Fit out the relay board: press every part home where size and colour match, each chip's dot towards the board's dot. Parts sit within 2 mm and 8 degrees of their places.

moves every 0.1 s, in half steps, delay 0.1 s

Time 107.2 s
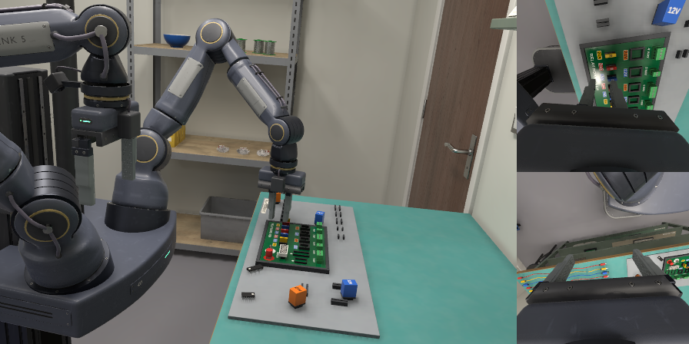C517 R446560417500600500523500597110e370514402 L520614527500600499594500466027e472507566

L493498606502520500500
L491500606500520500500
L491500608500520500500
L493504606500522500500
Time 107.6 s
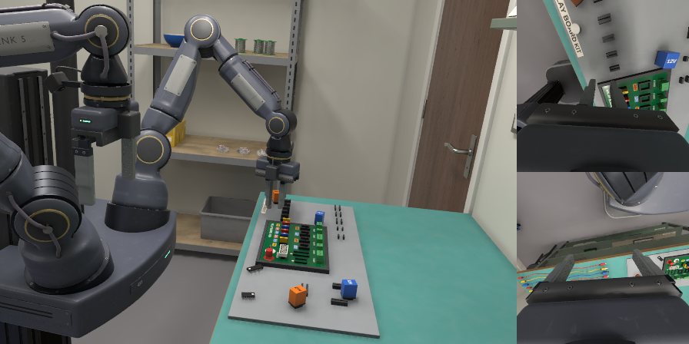C517 R446560417500600500523500597110e370514402 L518614553500600499587500451027e461505573

L493510600502520500500
L495518578502514500500
L497522554502510500500
L498516524500506500500
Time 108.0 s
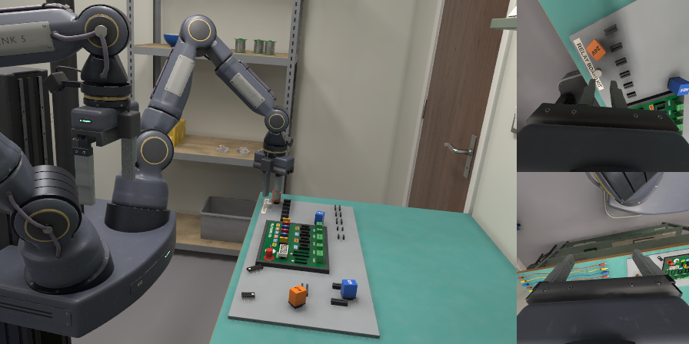C517 R446560417500600500523500597110e370514402 L517617571500600500581500441027e460506576

L498506508
hold
hold
hold
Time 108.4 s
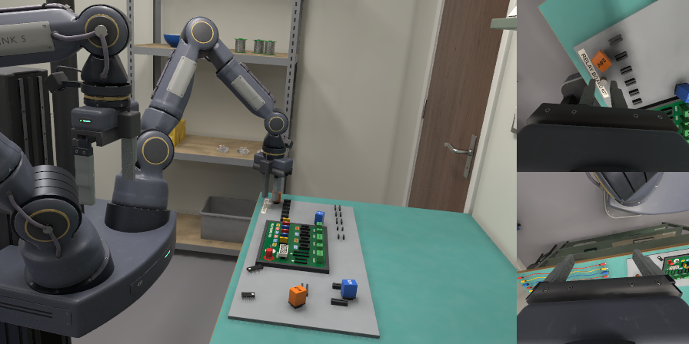C517 R446560417500600500523500597110e370514402 L517619573500600500579500439027e460507576

hold
L500498498
hold
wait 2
L496514498
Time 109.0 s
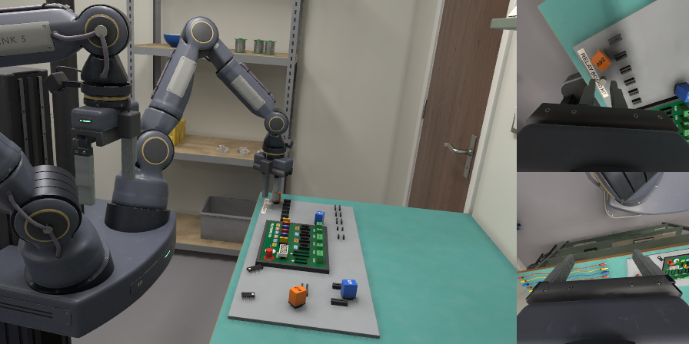C517 R446560417500600500523500597110e370514402 L517618573500600500579500439027e460506576

L496526496
L496528496
L498522498
L498512500
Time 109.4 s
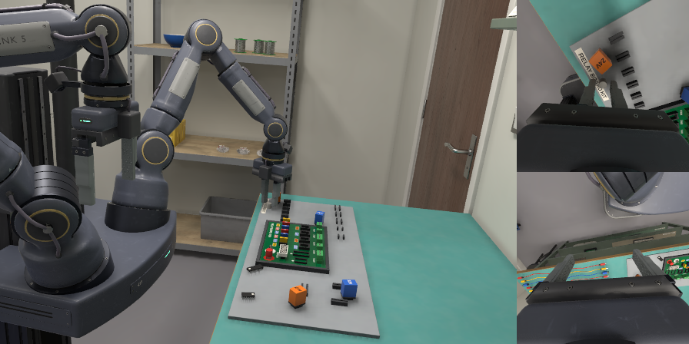C517 R446560417500600500523500597110e370514402 L517623572500600500579500439027e462508577

hold
hold
L498500500500500500473
hold
hold
